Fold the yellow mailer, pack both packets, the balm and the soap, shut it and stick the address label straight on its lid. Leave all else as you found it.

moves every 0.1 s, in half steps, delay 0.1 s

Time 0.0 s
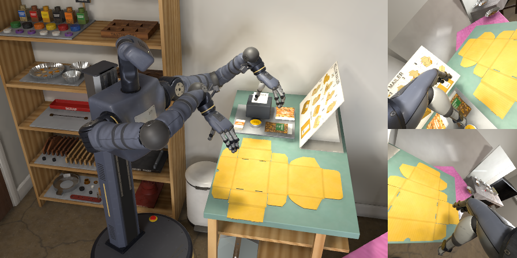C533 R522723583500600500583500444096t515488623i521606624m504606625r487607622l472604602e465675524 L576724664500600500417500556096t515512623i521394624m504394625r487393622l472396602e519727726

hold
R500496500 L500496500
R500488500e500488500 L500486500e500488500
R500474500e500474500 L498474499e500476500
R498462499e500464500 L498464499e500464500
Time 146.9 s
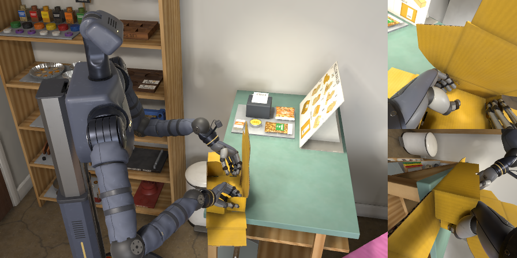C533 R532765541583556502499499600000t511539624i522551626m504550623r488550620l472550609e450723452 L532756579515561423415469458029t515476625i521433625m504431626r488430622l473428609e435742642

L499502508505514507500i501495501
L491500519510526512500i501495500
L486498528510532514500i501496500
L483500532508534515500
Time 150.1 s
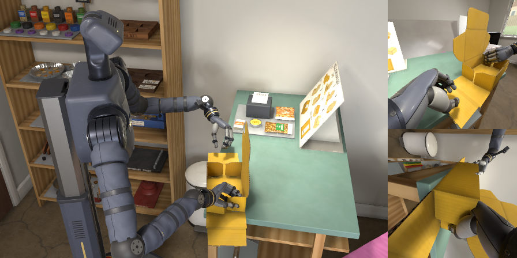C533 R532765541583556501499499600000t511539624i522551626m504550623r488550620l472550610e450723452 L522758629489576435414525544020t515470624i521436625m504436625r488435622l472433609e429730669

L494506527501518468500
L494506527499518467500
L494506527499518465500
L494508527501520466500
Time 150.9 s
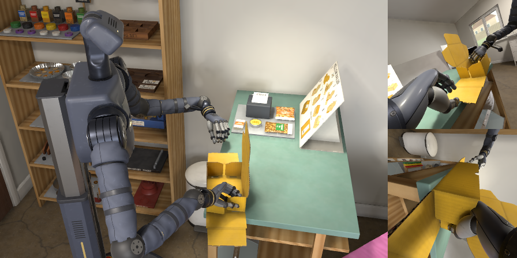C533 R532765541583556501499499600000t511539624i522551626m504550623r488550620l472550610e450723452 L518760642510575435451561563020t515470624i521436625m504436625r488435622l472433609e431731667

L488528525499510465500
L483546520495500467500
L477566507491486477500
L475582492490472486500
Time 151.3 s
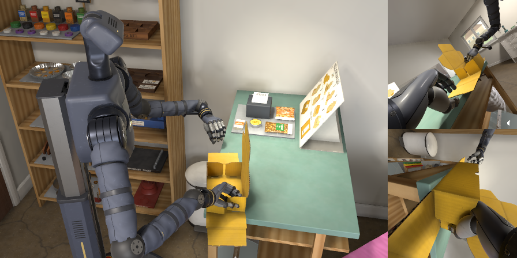C533 R532765541583556501499499600000t511539624i522551626m504550623r488550620l472550610e450723452 L515765647525569432472572563020t515470624i521436625m504436625r488435622l472433609e432732665

L474586482487466492500
L479580477487468494500
L495550463492480497500e473522462
L509520451498490500500
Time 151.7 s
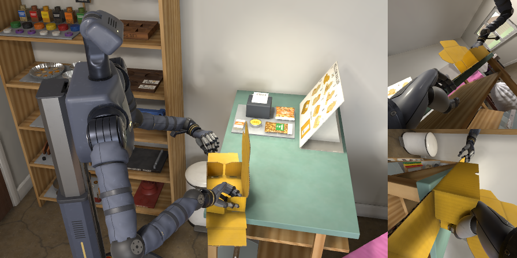C533 R532765541583556501499499600000t511539624i522551626m504550623r488550620l472550610e450723452 L510782644546560434466580549020t515470624i521436625m504436625r488435622l472433609e424739655

L516504446
L517498448
L513498467
hold
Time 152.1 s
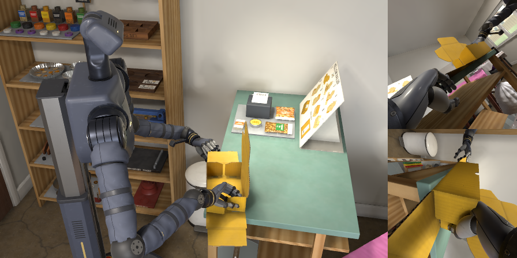C533 R532765541583556501499499600000t511539624i522551626m504550623r488550620l472550610e450723452 L512784635549559435464581547019t515470624i521436625m504436625r488435622l472433609e420742649

Ll498497501
hold
L506496499r500499500l498496501
L508476501502508502500m500499500l497496500
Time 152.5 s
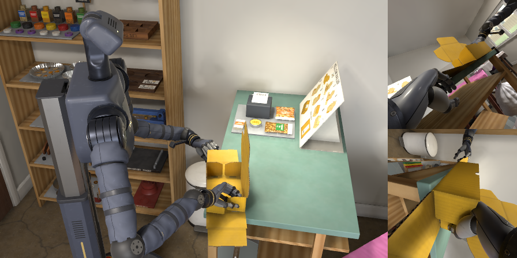C533 R532765541583556502498499600000t511539624i522551626m504550623r488550620l472550609e450723452 L512784633549559436464581546019t515470624i521436625m504436625r488435622l474435609e420743648

L512450504506514503500l497495500
L518438501508518503500
L521436493505520505500l495493501
L522438487505520505500l498499501
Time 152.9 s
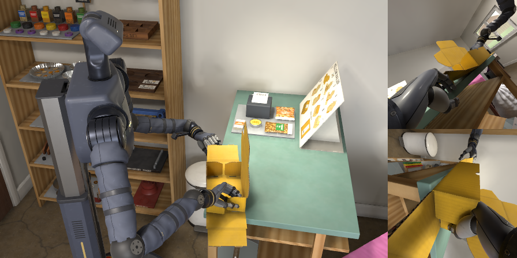C533 R532765541583556502498499600000t511539624i522551626m504550623r488550620l472549609e450723452 L513774633542562433468579553020t515470624i521436625m504436625r488437621l472431609e419741652

L521440483505520505500l501502500
L517444476506520503500
R502530498 L516448470506518503500
L517454462506518503500l500501500e528488516
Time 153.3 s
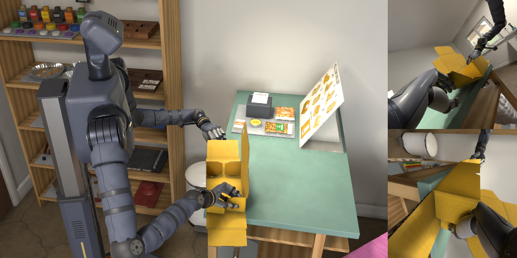C533 R532765541583556502498499600000t511539624i522551626m504550623r488550620l472549609e450723452 L516761628530566431474576560020t515470624i521436625m504436625r488435622l472432609e424739657

L520458458506520503500
L519462454506520503500
L517468448506518503500
L516474444506518501500
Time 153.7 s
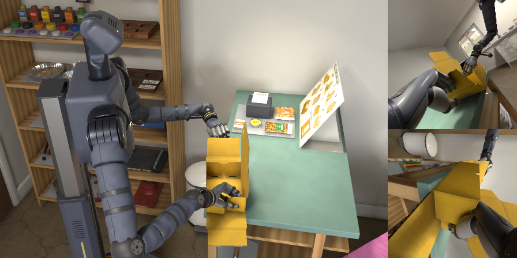C533 R532765541583556502498499600000t511539624i522551626m504550623r488550620l472549609e450723452 L519752619519569430482572567020t515470624i521436625m504436625r488435622l472433609e431736659

L514478441508520501500
L515484437512520504500
L515490435514518504500
R501530494500500498500 L513498435518518503500
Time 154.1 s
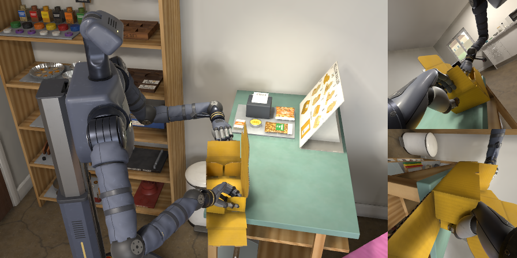C533 R532765541583556502499499600000t511539624i522551626m504550623r488550620l472549609e450723452 L521747606508574433491567574020t515470624i521436625m504436625r488435622l472433609e440735657

L513502437524516501500
L512506445528514502500
L510510457532510501500
R503530496 L511514467536508501500m500498501
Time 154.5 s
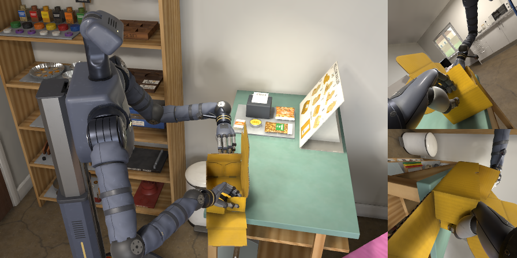C533 R532765541583556502499499600000t511539624i522551626m504550623r488550620l472550609e450723452 L522748595500585448499552585017t515470624i521439624m504437625r488435622l472433609e449733655

L512516473534504501500i500495501m500497501
L510512483522502499500i500495502
Li500495502
Lm500497501
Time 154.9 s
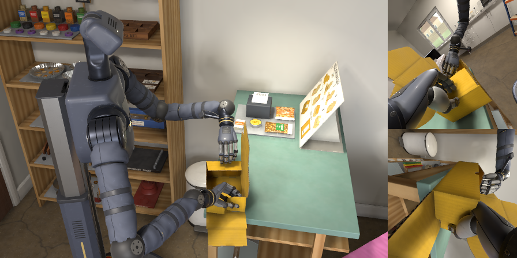C533 R532765541583556502499499600000t511539624i522551626m504551623r488550620l472550609e450723452 L523750591499594466503534594019t515470624i521437625m504435625r488435622l472433609e456730654

Li500496501m500500501
Lm500501500
L505508497502500500500
L506518497513498492500m500501500
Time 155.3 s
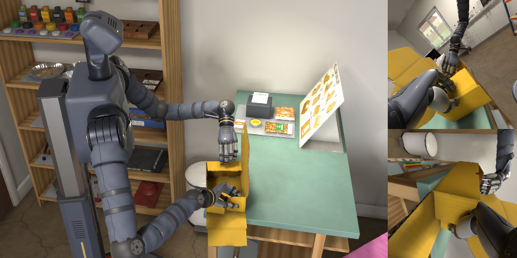C533 R532765541583556502499499600000t511539624i522551626m504551623r488550620l472550610e450723452 L523750591499594466503534594021t515471624i521434626m504435626r488435622l472433609e456730654

L511528495523496481500i500499500m500501500
L511536495528496476500i500501499
L513538496526496473500i500502499
L514534498519496468500i500502499m500501500
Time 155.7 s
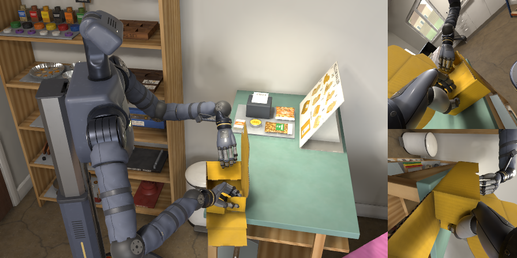C533 R532765541583556501499499600000t511539624i522551626m504550623r488550620l472550609e450723452 L524754591511597479504520598023t515472624i521433626m504435625r488435622l472433609e455730655

L516534500511496463500i500502500
L516532500507496463500t500495499r500505500l500505500
L518530501507496463500t500491498i500505499
L518530501507496463500
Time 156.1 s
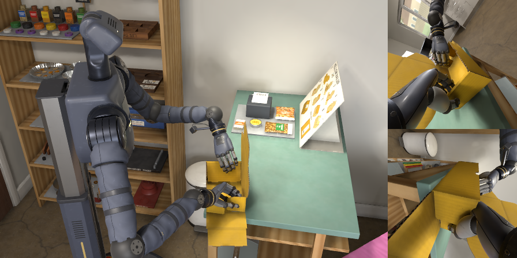C533 R532765541583556501499499600000t511539624i522551626m504551623r488550620l472550610e450723452 L528759590540591490505509599023t515472625i521433626m504436625r488437622l472436609e448732656

L518530501508496461500t500490497i500507498m500502499
L518530499506496460500t500490498r500501500
L518528499505496464500
L514522500503496478500t501490498
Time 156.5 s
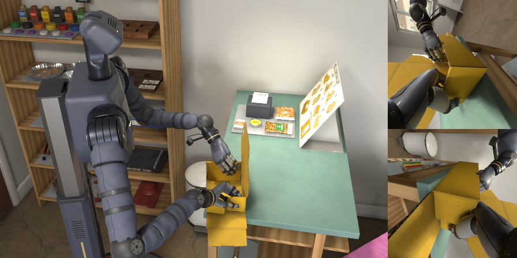C533 R532765541583556501499499600000t511539624i522551626m504551623r488550620l472550610e450723452 L531763590564577495504503600019t515470624i521435625m504437625r488440622l472438609e439736656

hold
L510512501502500498500t501491498i499504499
Lt501492498
hold
